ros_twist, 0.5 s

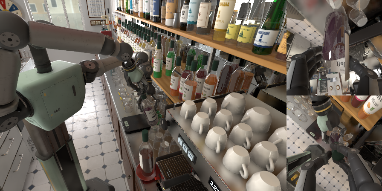R 440 217 448, 10 39 -91, 99 2 12, 27, tips 0 -13 143, 23 -2 144, 0 32 147, -23 2 146. L 463 286 288, 31 -51 -80, 95 25 20, 62, tips 0 42 145, 23 -38 147, 0 -38 147, -23 -38 146. Camera 776 -425 850, -38 77 -52, 90 44 0

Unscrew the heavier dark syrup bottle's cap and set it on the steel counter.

right_twist: {linear: {x: -0.009, y: -0.029, z: 0.055}, angular: {x: 0.01, y: 0.02, z: -0.04}}
right_gripper: {position: 0.012}
right_thumb: {thumb_x: 0.000, thumb_y: 0.000, thumb_z: 0.000}
right_index: {index_x: 0.000, index_y: 0.000, index_z: 0.000}
right_middle: {middle_x: 0.000, middle_y: 0.000, middle_z: 0.000}
right_ring: {ring_x: 0.000, ring_y: 0.000, ring_z: 0.000}
left_twist: {linear: {x: -0.005, y: 0.004, z: 0.000}, angular: {x: 0.00, y: 0.00, z: 0.00}}
left_gripper: {position: 0.047}
left_thumb: {thumb_x: 0.000, thumb_y: 0.000, thumb_z: 0.000}
left_index: {index_x: 0.000, index_y: 0.000, index_z: 0.000}
left_middle: {middle_x: 0.000, middle_y: 0.000, middle_z: 0.000}
left_ring: {ring_x: 0.000, ring_y: 0.000, ring_z: 0.000}
